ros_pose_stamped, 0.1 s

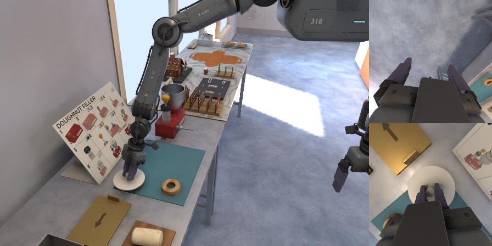R 220 -717 49, 26 -27 -93, -70 -71 1, 23. L 463 -5 270, 0 0 -100, 0 -100 0, 94. Base. Camera 1027 -455 827, -84 -4 -54, -5 100 0
right_pose: {position: {x: 0.2197, y: -0.7166, z: 0.0494}, orientation: {x: 0.908, y: -0.372, z: 0.175, w: 0.077}}
right_gripper: {position: 0.0225}
left_pose: {position: {x: 0.4633, y: -0.0051, z: 0.2704}, orientation: {x: -1.000, y: 0.000, z: 0.000, w: 0.000}}
left_gripper: {position: 0.0940}
base: {forward: 0.0000, left: 0.0000, turn_left: 0.000}

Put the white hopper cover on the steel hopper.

right_pose: {position: {x: 0.2083, y: -0.7133, z: 0.0954}, orientation: {x: 0.921, y: -0.340, z: 0.177, w: 0.071}}
right_gripper: {position: 0.0002}
left_pose: {position: {x: 0.4634, y: -0.0056, z: 0.2704}, orientation: {x: -1.000, y: 0.000, z: 0.000, w: 0.000}}
base: {forward: 0.0000, left: 0.0001, turn_left: 0.000}
